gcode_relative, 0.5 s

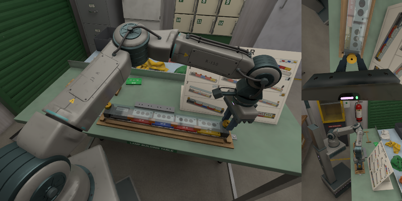R 6 -568 81, 0 -1 -100, 89 -45 0, 30. Base. Camera -132 -162 509, 62 -35 -71, -48 -88 1

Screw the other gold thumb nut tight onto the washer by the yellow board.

G91 G1 X-0.2 Y-0.7 Z1.5 A0.0 B0.0 C18.0 S41.0
